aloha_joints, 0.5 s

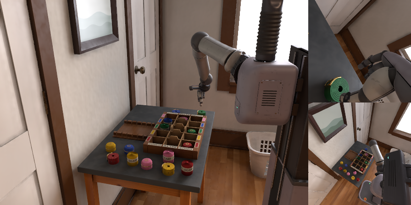R joints 120 42 -53 95 -37 17 71, 222 -632 92, 0 0 -100, 12 -99 0, 39, tips 12 4 104, 13 74 105, 5 37 62, -8 34 55. Torso joints 765. Base. Camera 298 902 679, 13 -92 -36, -99 -13 -2
[2.087, 0.729, -0.923, 1.664, -0.638, 0.303, 1.246, 0.49, 0.012, 0.004, 0.104, 0.013, 0.074, 0.105, 0.005, 0.037, 0.062, -0.008, 0.034, 0.055, 0.765, 0.000, 0.000, 0.000]

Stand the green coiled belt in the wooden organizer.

[2.086, 0.723, -0.925, 1.669, -0.634, 0.306, 1.246, 0.49, 0.013, 0.003, 0.105, 0.013, 0.074, 0.105, 0.005, 0.037, 0.062, -0.008, 0.034, 0.055, 0.765, -0.001, 0.006, -0.020]
